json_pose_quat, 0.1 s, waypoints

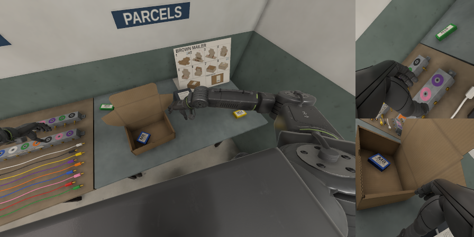R 453 -107 124, 0 0 -100, 64 77 0, 81, tips 13 -11 103, 18 88 105, 3 89 105, -11 90 102, -23 85 87. L 511 541 127, 0 0 -100, -100 10 0, 44, tips 13 -11 105, 18 -68 105, 3 -68 105, -10 -68 102, -23 -71 92. Base. Head -16 58. Camera 114 -9 662, 51 -15 -85, -27 -96 1
{"right": {"position": [0.453, -0.107, 0.124], "rotation": [0.000, 0.340, 0.940, -0.002], "gripper": 0.081, "thumb": [0.013, -0.011, 0.103], "index": [0.018, 0.088, 0.105], "middle": [0.003, 0.089, 0.105], "ring": [-0.011, 0.090, 0.102], "little": [-0.023, 0.085, 0.087]}, "left": {"position": [0.511, 0.541, 0.127], "rotation": [0.000, 0.672, -0.741, 0.002], "gripper": 0.044, "thumb": [0.013, -0.011, 0.105], "index": [0.018, -0.068, 0.105], "middle": [0.003, -0.068, 0.105], "ring": [-0.010, -0.068, 0.102], "little": [-0.023, -0.071, 0.092]}, "base": [0.000, 0.000, 0.000], "head": [-0.273, 1.020]}

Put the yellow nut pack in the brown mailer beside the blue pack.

{"right": {"position": [0.457, -0.111, 0.121], "rotation": [0.000, 0.338, 0.941, 0.001], "gripper": 0.080, "thumb": [0.013, -0.011, 0.104], "index": [0.018, 0.089, 0.104], "middle": [0.003, 0.090, 0.105], "ring": [-0.010, 0.090, 0.102], "little": [-0.024, 0.088, 0.085]}, "left": {"position": [0.515, 0.537, 0.127], "rotation": [0.000, 0.672, -0.741, -0.001], "index": [0.018, -0.067, 0.105]}, "base": [0.049, -0.058, -0.116], "head": [-0.270, 1.019]}
